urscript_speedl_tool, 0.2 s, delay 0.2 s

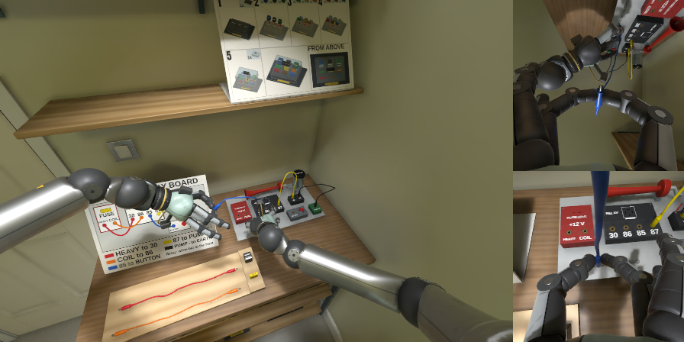R 5 682 512, -17 63 76, 96 -7 27, 4, tips 0 -12 144, 23 79 145, 0 10 146, -23 83 143. L -124 496 406, 75 61 27, -34 0 94, 4, tips 0 13 129, 23 -78 145, 0 -8 131, -23 -77 146. Base. Camera 791, 0 64 77, 100 0 0

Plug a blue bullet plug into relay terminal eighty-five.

speedl(in_tool([0.081, 0.155, 0.113, -0.21, 0.03, 0.26]), a=5) # right
rq_move(255) # right
set_thumb([0.000, 0.000, 0.000]) # right
set_index([0.000, 0.000, 0.000]) # right
set_middle([0.000, 0.000, 0.000]) # right
set_ring([0.000, 0.001, -0.006]) # right
speedl(in_tool([-0.051, 0.060, 0.152, -0.02, -0.08, -0.03]), a=5) # left
rq_move(255) # left
set_thumb([0.000, 0.000, 0.000]) # left
set_index([0.000, 0.005, 0.000]) # left
set_middle([0.000, 0.000, 0.000]) # left
set_ring([0.000, 0.000, 0.000]) # left
set_base([0.000, 0.000, 0.00])
